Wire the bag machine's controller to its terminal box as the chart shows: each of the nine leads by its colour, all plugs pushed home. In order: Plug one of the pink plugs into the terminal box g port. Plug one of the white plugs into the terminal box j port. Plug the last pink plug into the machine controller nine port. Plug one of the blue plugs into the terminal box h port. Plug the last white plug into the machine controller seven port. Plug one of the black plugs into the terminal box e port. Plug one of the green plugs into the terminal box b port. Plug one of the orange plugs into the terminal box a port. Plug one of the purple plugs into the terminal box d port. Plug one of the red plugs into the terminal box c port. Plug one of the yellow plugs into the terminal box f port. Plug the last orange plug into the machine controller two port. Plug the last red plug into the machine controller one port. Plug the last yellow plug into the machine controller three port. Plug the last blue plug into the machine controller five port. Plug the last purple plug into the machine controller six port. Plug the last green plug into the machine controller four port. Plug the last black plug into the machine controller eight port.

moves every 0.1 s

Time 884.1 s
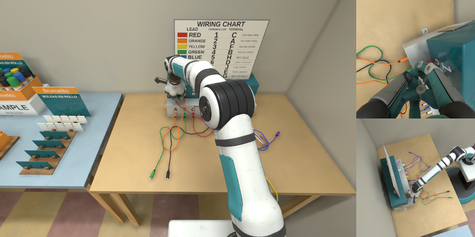C545 R497646431501597526596492527017t500525605i511495648m506511649r504489624l523510579e526561320 E500545

R501499501
R501499501
hold
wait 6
R501498501
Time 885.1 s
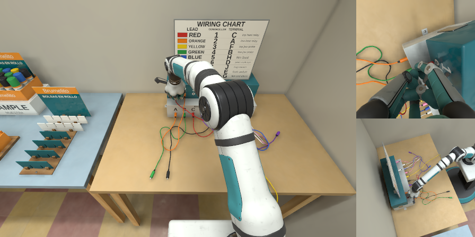C545 R497646431501597526596492527017t500525606i511495648m506511649r504489624l523509579e526562320 E500545

R501498502
R501498502
R501498502
hold
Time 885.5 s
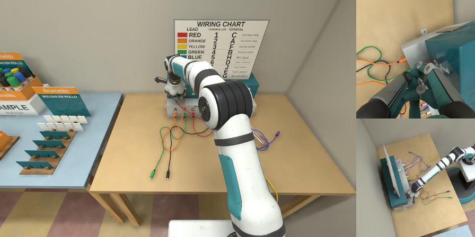C545 R497646432501597526596492527016t500525605i509494647m504511648r504489624l523510579e526563321 E500545

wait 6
Rt500503494i498506499m501492498
Rt500503494i497509498m502489496
Rt500503494i496512497m502486495
Rt500503494i494513496m501484493
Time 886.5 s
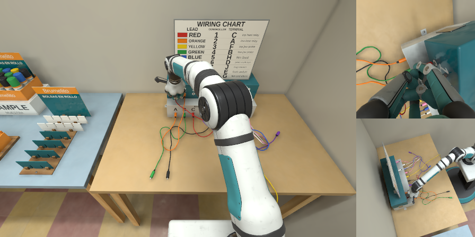C545 R497646432501597526596492527016t500525606i508493648m503510648r504489624l523509579e526563321 E500545

Ri493513495m500483492
Rt500503494i493513494
hold
hold
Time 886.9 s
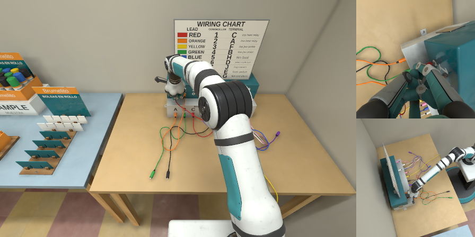C545 R497646432501597526596492527015t500525605i507493647m502510647r504489624l523510579e526563321 E500545

hold
R501499500
R501499502
R501499502
R501499502
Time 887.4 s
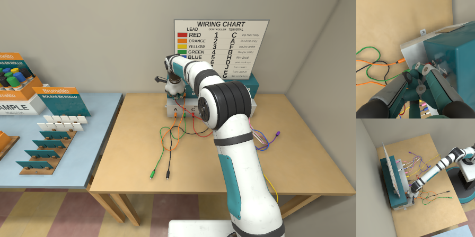C545 R497646433501597526596492527014t500525604i505493647m500509646r504489624l523510579e526563322 E500545

hold
R501499501
R501499501
hold
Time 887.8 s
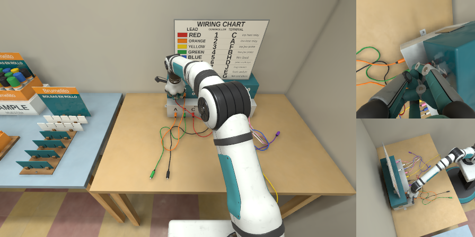C545 R497646434501597526596492527014t500525606i505493646m500509646r504489624l523509579e526564322 E500545

hold
hold
hold
R501498502501500500500
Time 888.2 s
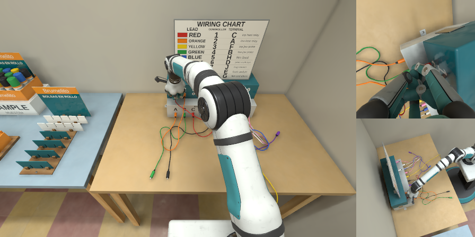C545 R497646434501597526596492527014t500525604i504493646m500508646r504489624l523510579e526564322 E500545

R501498503502500500500i505506501m507498501
R501498503503500500500i508509501m511497501
R501498503503500500500t500503495i510508502m512499502
R501498503i511508502
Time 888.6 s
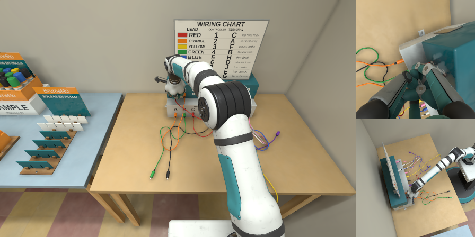C545 R497646434501596528596491527015t500525606i505493645m500509646r504489624l523509579e526563322 E500545

Ri511508503m513499503
Rt500503494i511508505m513499504
hold
hold
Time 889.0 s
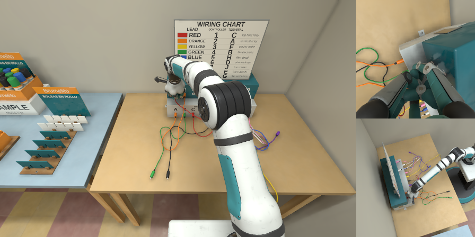C545 R497646434501596528596491527015t500525605i507493646m501510647r504489624l523510579e526563322 E500545

hold
hold
R502499505503500500500
R501499505505500500500
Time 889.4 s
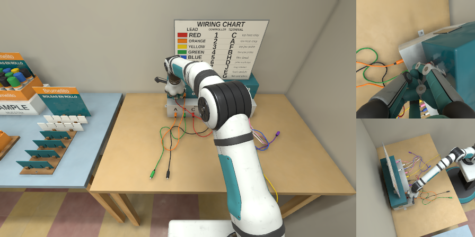C545 R497646435501595530596490527015t500525604i506493647m500510647r504489624l523510579e526563322 E500545

R501498506506500501500
R501498507506500501500
hold
Ri505509500m509495500
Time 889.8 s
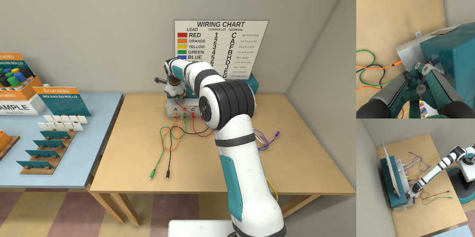C545 R496646436501594535596490526015t500525605i506493647m500510647r504489624l523509579e526561320 E500545

Rt500503495i506509500m509495501
hold
Ri507509502
Rt500503494i508509503m510496502
Ri507509503m511497502
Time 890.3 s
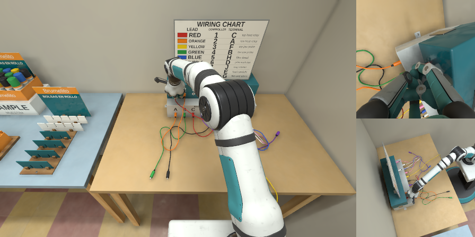C545 R496646436501594535596489526015t500525605i505492646m499510646r504489624l523510579e526561320 E500545

R502499503501500500500
hold
hold
R502500504503500500500
R502500505504500500500
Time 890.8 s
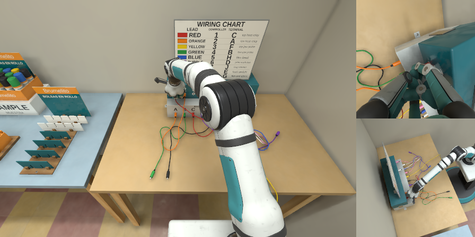C545 R497646436501593537596489526015t500525604i504493645m499510646r504489624l523510579e526561320 E500545

R502500505503500500500
hold
hold
Ri507509502m510495501
Rt500503495i509508503m510496502
Ri511508504
Ri513507505m511498503
Rt500503493i514507506m512499503
Rm513500504
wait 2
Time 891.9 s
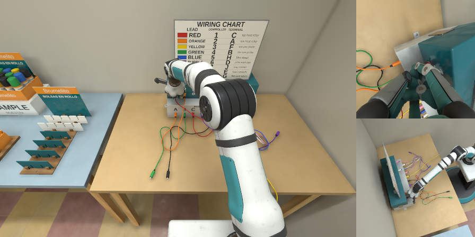C545 R497646436501592538596488526015t500525605i505492646m499510646r504489624l523509579e526560319 E500545

R502500502501499500500
R503500498
R503501496
R502501495i501507499m504495499
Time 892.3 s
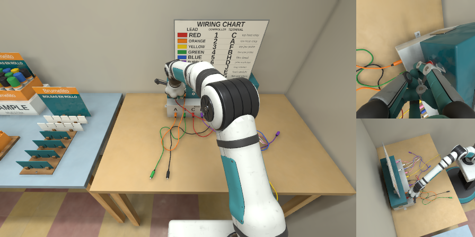C545 R497646434501592539596488527016t500525604i510493649m504511649r504489624l523510579e527559317 E500545

R502500496t500503494i499511497m504491497
R502500497t500503494i497512496m504489495
Rt500503494i495513495m503487494
Rt500503495i492513493m502485493
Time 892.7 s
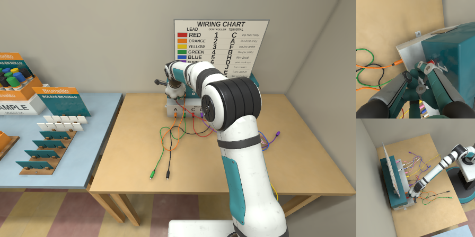C545 R497646433501592539596488527017t500525605i511494648m506511648r504489624l523509579e527558316 E500545

Ri489514492m500483492
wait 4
Rt500503494i506498501m504505500
Rt500503494
Rt500503494i506498501m504505500
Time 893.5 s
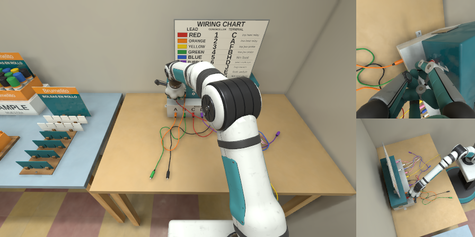C545 R497647433501592539596488527019t500525606i513493649m508513648r504489624l523509579e527557316 E500545

Ri507499500m504505500
Rt500503494i507499500m504505500
Rt500503494i507499500m505507501
Ri507500500
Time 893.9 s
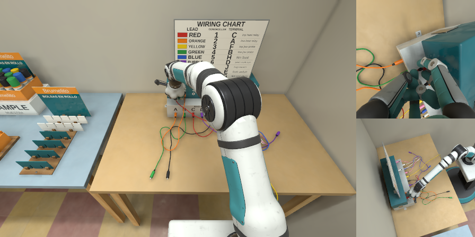C545 R497647433501592539596488527024t500525605i521491649m513520648r504489624l523510579e527557316 E500545

Ri508499501
Rt500503494i503499501
Rt500503494i502500499m501501499
Rt500503495m502501499
Ri502500498m502501498
R501497498i502500499
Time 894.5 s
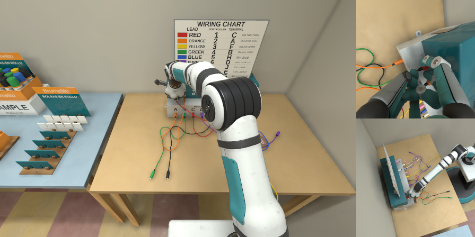C545 R497647433501592539596488527027t500525607i526491648m516523647r504489624l523509579e527557316 E500545

R501488492499499500500
R501479484497499500500i501500499
R503475470494500500500
R507477459492500500500
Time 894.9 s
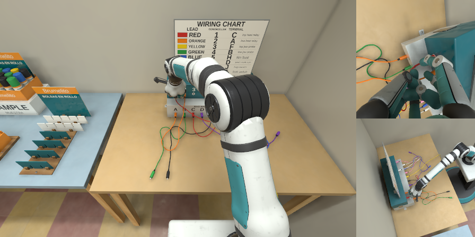C545 R497640425501594535595489528027t500525605i527491647m517523647r504489624l523509579e528553310 E500545

R516483452493500501500t500503494
R524490451495500501500
R529494451t500503494
R532495452
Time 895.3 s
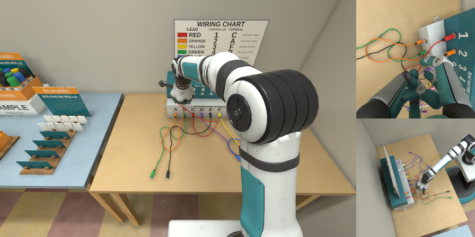C545 R506635405500596528595492529028t500525606i527491646m517523647r504489624l523509579e535542294 E500545

R534497452
R536500455
R539503458
R542505460t500504493
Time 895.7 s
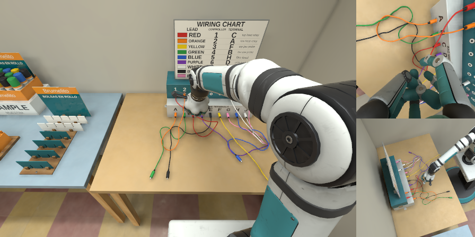C545 R521635385499596528595492529028t500524607i527491646m517523647r504488624l523509578e542535276 E500545

R543507462
R543507462
R543507462t500503494
R543508462t500503494
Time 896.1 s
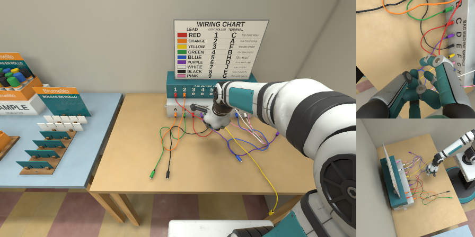C545 R540638369499596528595492529028t500525606i527491646m517523647r504489624l523509579e546533260 E500545

R543508463
R543508463
R543508464499498499500
R541508466499494499500
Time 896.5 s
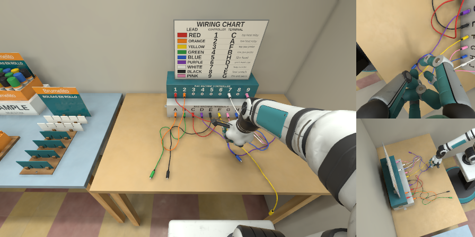C545 R558642353499596528595492530028t500525607i527491646m517523647r504489624l523509578e544534247 E500545

R535508472500486499500
R528508478500479499500
R522508484499474499500
R518508489499471499500
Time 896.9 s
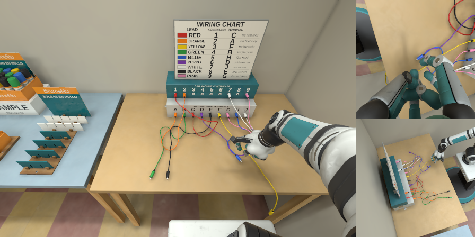C545 R570646342491596527582492556028t500525605i527491646m517523647r504489624l523509579e540534246 E500545

R516507491499468499500
R516508491499465499500
R516508492500463499500
R515508493500463500500
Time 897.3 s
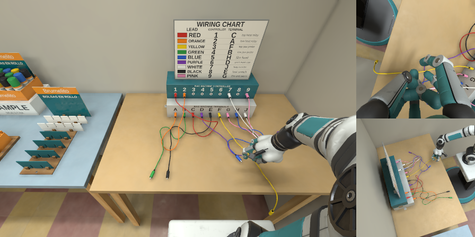C545 R577649338480596519543491590028t500525607i527491646m517523647r504489624l523509578e543533255 E500545

R514508493500463499500
R513509493500463499500
R512508493499463499500
R512508493499464499500
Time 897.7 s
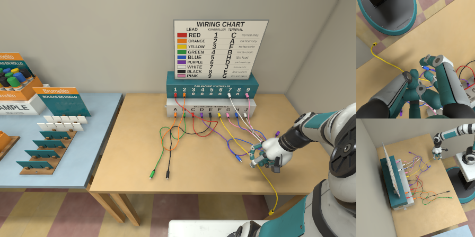C545 R582653335473596505488492599028t500525605i527491646m517523647r504489624l523509579e550533264 E500545

R511508493500464500500
R510508493500463500500
R510508493500463499500
R509508493500463499500
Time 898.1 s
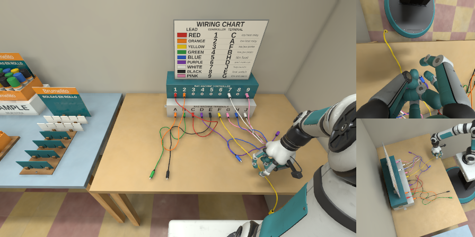C545 R587657331475596490438491578028t500525606i527491646m517523647r504489624l523509579e555535271 E500545

R508508492500463500500
R508508492500464500500
R508508492501464499500
R507508491501463499500
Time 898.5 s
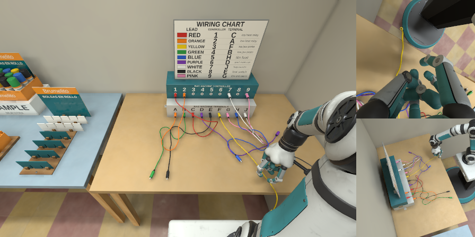C545 R590661327484596479406491532028t500525606i527491646m517523647r504489624l523509579e557535275 E500545

R506507490500463499500
R506507490500464500500
R506507490500465500500
R505507490500468499500
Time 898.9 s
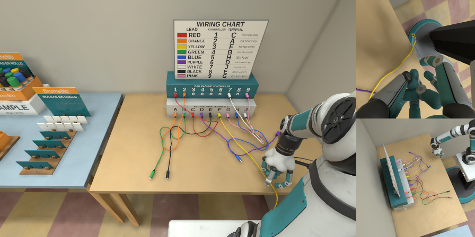C545 R594664323497597474403491478028t500525606i527491646m517523647r504489624l523509579e556535275 E500545

R504506491501473499500
R503504493500480500500
R502502495500488500500
R501501498500495500500
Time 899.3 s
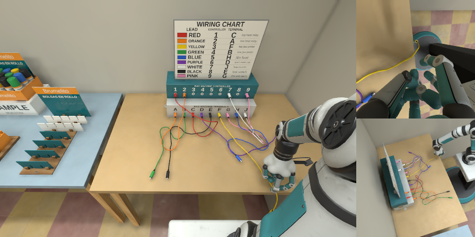C545 R595666320506597475415492449028t500525607i527491646m517523647r504489624l523509578e554535273 E500545

hold
R501499499500500500500
hold
hold
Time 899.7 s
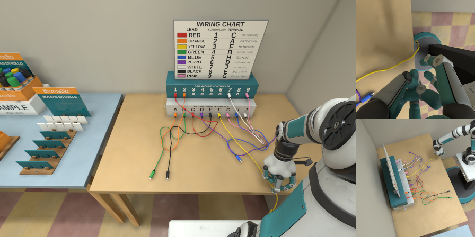C545 R595666320506597475415492448028t500525607i527491646m517523647r504489624l523509578e554535273 E500545

hold
R500500500
hold
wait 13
R503506505502499500500
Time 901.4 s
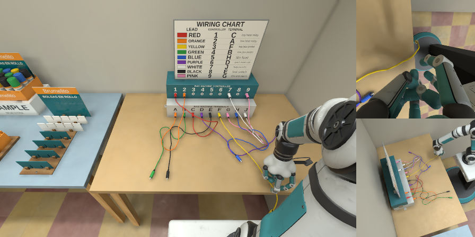C545 R595666320506597475415492448028t500525605i527491646m517523647r504489624l523509579e554535273 E500545

R505512511503499501500
R506517513503499501500
R505519512503499501500
R503518507
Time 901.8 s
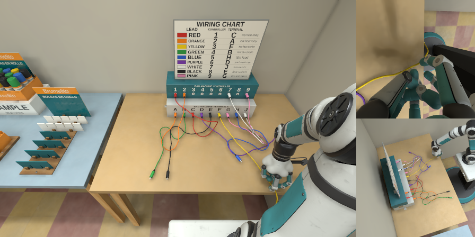C545 R597672325505597478416493446028t500525606i527491646m517523647r504489624l523509578e559537280 E500545

R501515502
R500508500
R500502499501500500500
hold
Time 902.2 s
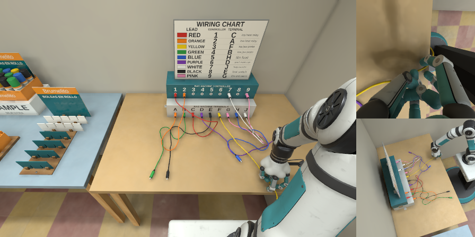C545 R598678326505598480416493446028t500525605i527491646m517523647r504489624l523509579e561538283 E500545

hold
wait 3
Ri494502501m496495501
hold
Ri494502501m496495501
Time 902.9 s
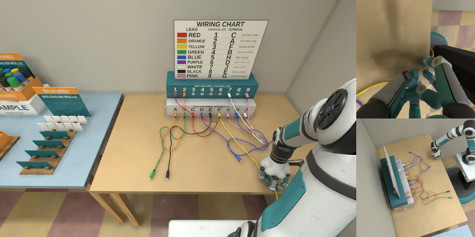C545 R598678326505598480416493446025t500525607i524492647m515521648r504489624l523509578e561538283 E500545

Ri494502500m496494500
Ri494502500m496494500
Ri494502500m497494500
Ri494502500m497494499
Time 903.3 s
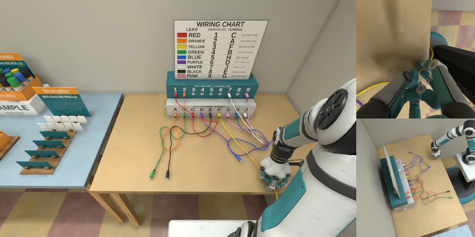C545 R598677326505598480416493446021t500525606i518494648m511516648r504489624l523509579e561538283 E500545

Ri494502500m497494499
Ri494502499m496494499
Ri494502499m496495499
Ri494502499m495494498
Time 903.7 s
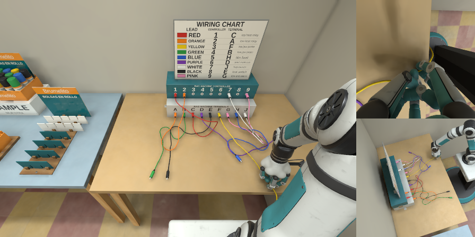C545 R598677326505598480416493446018t500525607i514495649m509511649r504489624l523509579e561538283 E500545

Ri494503499m495494498
Rt500503494m495493498
Rt500503494i493505498m495492497
R499499501i490506495m495489494
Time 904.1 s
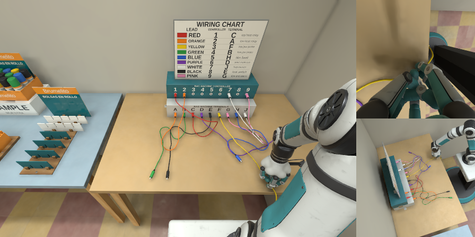C545 R598677326505598480416493446016t500525605i512495649m506510649r504489624l523510579e560538283 E500545

R497489502501501500500t500503494i488509493m494487492
R494477503500502500500t500503495i493507495m499492496
R490469503500503500500i499504498m502496498
R487466504500505500500i501503499m503498499
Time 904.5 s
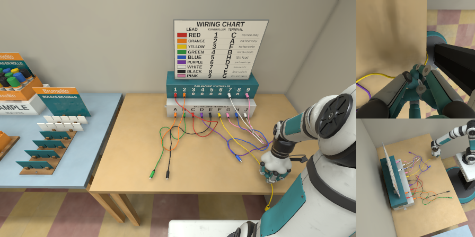C545 R595668327505598480415494448014t500525605i506495647m501508647r504489624l523510579e556536277 E500545

R485467503500506500500t500503494i501503499m503498500
R483469503500506501500t500503494
R480470503500507501500r508494488
R478472504500509500500t500503494i499503499
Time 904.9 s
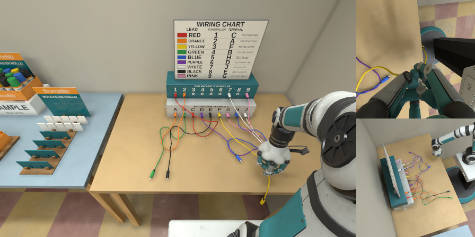C545 R587654329503598480410494457015t500525605i509494648m504509648r504489624l523510579e550534267 E500545

R477476504499511500500t500503495m501497499
R476481505499513501500
R475485506500515501500
R474488506500517501500t500503493
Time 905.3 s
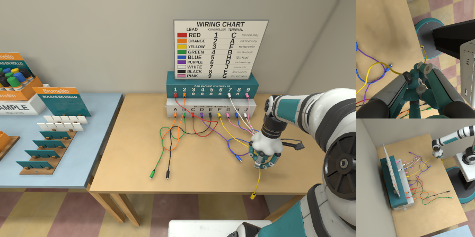C545 R576646332499598479403494475015t500525605i509494648m504509647r504489625l523510579e547533262 E500545

R474491506500518501500r508494488
R474493506500519501500t500503494
R475494506500519501500
R475495506500519501500t500503495
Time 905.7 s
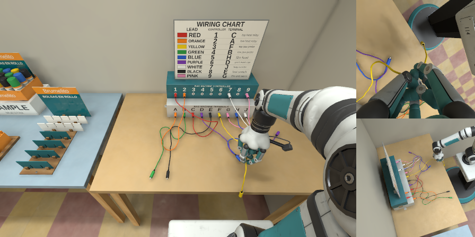C545 R565642335493598480400494503015t500525606i509494648m504509648r504489624l524509579e546533260 E500545

R475496507500519501500
R476497508500520501500
R477498509500521500500t500503493
R478499510500521500500
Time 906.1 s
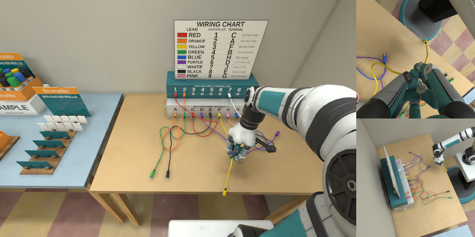C545 R554641338488598483406494533015t500525605i509494648m504509648r504489625l523510579e546533260 E500545

R479500511500521501500t500503494
R480501511501522501500
R480502511501522501500t500503495
R480502511500522501500
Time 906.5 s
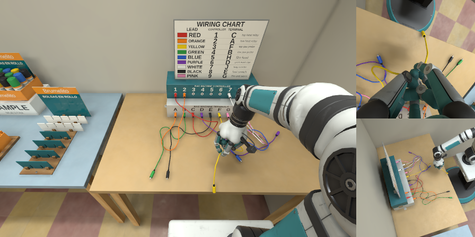C545 R544642344483598489422494562015t500525606i509494648m504509648r504489624l523509579e546533261 E500545

R479502512500521501500
R478502511501521500500t500503493
R478502510501521500500
R477503510500520501500t500503494
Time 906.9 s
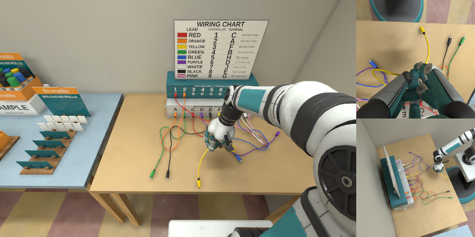C545 R534643349481598495446494584015t500525605i509494648m504510648r504489625l523510579e546533263 E500545

R475506510500518501500
R474508509500516501500t500503495
R477508507501512501500
R483506505501508500500
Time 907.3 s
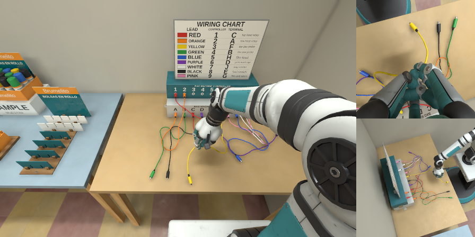C545 R524646353479598499466494594015t500525605i509494648m504510648r504489625l523509579e545533266 E500545

R492503501500504500500t500503494
R498500500
hold
hold
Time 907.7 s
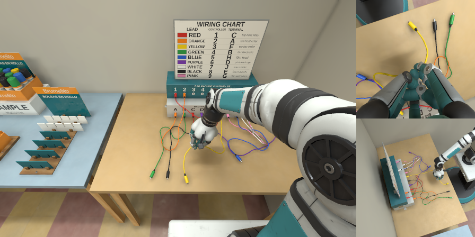C545 R520647354480598500471494595015t500525605i509494648m504510648r504489625l523510579e545534268 E500545

Rt500503494
Rt500504494
hold
Rt500503494
R501499499
hold
R502496500500502500500t500503494
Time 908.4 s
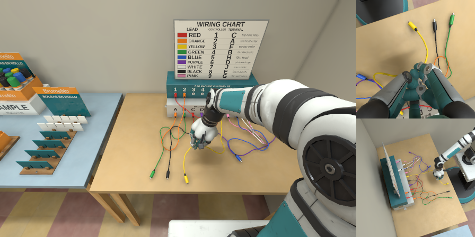C545 R520647354479598500471494595015t500525605i509494648m504510648r504489624l524509579e545534267 E500545

R504489501500508500500t500503495
R505482503500514501500
R505478503500517501500
R506477504500518500500t500503493
